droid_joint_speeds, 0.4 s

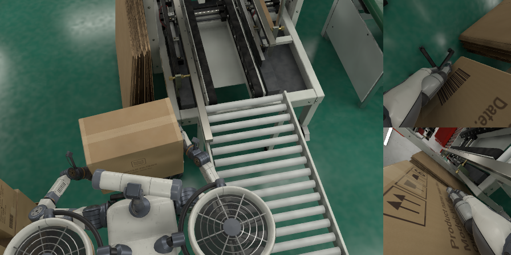R joints -9 39 5 126 -118 37 -101, 451 -142 761, 36 93 -11, 89 -38 -26, 30, tips 56 104 75, 27 143 97, 4 153 102, -17 142 101, -40 123 85. L joints 31 65 -59 91 107 -40 90, 436 184 575, 18 -96 -23, -25 -27 93, 0, tips 64 -95 79, 23 -78 105, 5 -84 111, -13 -79 106, -35 -65 91. Torso joints 326. Camera -412 -123 2335, 49 -8 -87, -18 -98 -1

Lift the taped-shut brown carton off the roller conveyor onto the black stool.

[0.02, 0.01, -0.01, 0.04, -0.13, 0.07, 0.03, 0.69, 0.000, 0.000, 0.000, 0.000, 0.000, 0.000, 0.000, 0.000, 0.000, 0.000, 0.000, 0.000, 0.000, 0.000, 0.000, -0.16, -0.10, 0.11, -0.23, 0.30, 0.00, -0.42, 1.00, -0.007, -0.003, 0.001, 0.000, -0.005, 0.003, 0.000, 0.000, 0.000, 0.000, 0.000, 0.000, 0.011, -0.007, 0.000, 0.000]
